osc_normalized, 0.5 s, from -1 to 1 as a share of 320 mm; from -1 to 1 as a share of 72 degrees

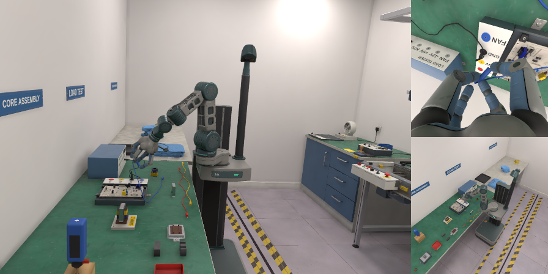R 216 -460 166, -27 -53 -81, 84 -53 7, 3, tips 0 -12 159, 44 0 157, 0 9 157, -32 0 158. Base. Camera 1808 -324 607, -97 14 -18, 13 99 6

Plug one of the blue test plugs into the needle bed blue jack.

[-0.110, 0.015, -0.160, 0.001, 0.047, 0.029, 1.00, 0.000, 0.000, 0.000, 0.000, 0.000, 0.000, 0.000, 0.000, 0.000, 0.000, 0.000, 0.000, 0.000, 0.000, 0.000]
